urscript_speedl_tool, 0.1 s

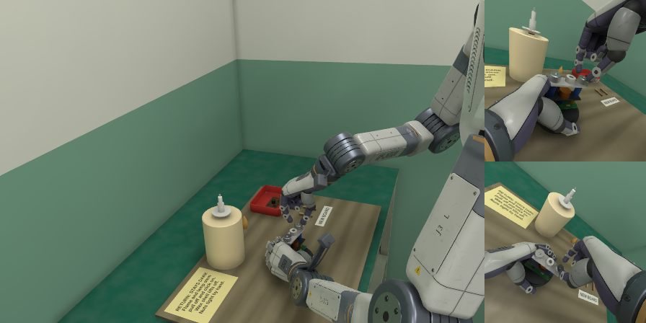R 100 578 866, -1 100 1, -88 -1 48, 7, tips 11 33 123, 15 66 125, 7 42 71, -9 40 63, -22 39 57. L 98 661 849, 38 50 78, 83 20 -53, 86, tips 15 4 124, 21 -95 125, 5 -98 125, -13 -103 121, -28 -107 100. Base. Camera 696, -3 43 90, 100 6 0

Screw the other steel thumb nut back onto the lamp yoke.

speedl(in_tool([0.000, 0.000, 0.000, 0.00, 0.00, 0.00]), a=5) # right
rq_move(197) # right
set_thumb([0.011, -0.015, 0.000]) # right
set_index([0.013, -0.021, 0.010]) # right
set_middle([0.000, 0.000, 0.000]) # right
set_ring([0.001, -0.001, 0.016]) # right
set_little([0.000, 0.000, 0.000]) # right
speedl(in_tool([0.000, 0.000, 0.000, 0.00, 0.00, 0.00]), a=5) # left
rq_move(37) # left
set_thumb([0.000, 0.000, 0.000]) # left
set_index([0.000, 0.000, 0.000]) # left
set_middle([0.000, 0.000, 0.000]) # left
set_ring([0.000, 0.000, 0.000]) # left
set_little([0.000, 0.000, 0.000]) # left
set_base([0.000, 0.000, 0.00])
